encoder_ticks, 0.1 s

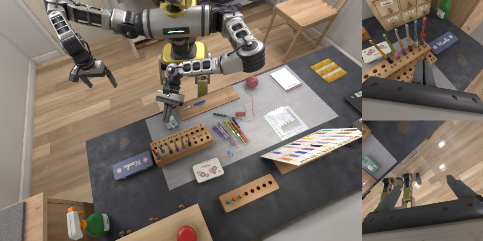R joints -7 112 19 123 -65 88 -143, 323 -336 254, 0 0 -100, 0 -100 0, 110. L joints 101 14 -108 117 39 -74 93, 461 -41 177, 74 -22 -63, -36 -93 -10, 2. Torso joints 347. Base. Camera 822 113 835, -47 -12 -87, -6 99 -10
1971,3322,2266,3445,1304,3045,424,110,3193,2212,817,3384,2492,1204,3112,2,347,0,0,2048

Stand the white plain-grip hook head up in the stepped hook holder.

1976,3326,2271,3440,1312,3052,422,110,3143,2185,788,3324,2310,1181,3230,0,342,0,0,2048
